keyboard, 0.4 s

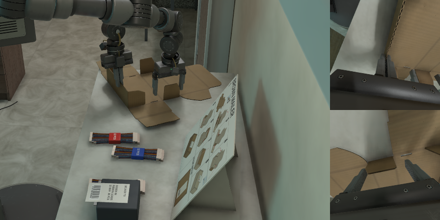R 40 971 1657, -3 100 6, -90 0 -43, 100. L -147 943 1644, 10 98 -18, 90 -1 43, 2. Base. Camera 1010, 2 54 84, 100 -3 0

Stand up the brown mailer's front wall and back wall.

R> a10 r2 s16 L> x2
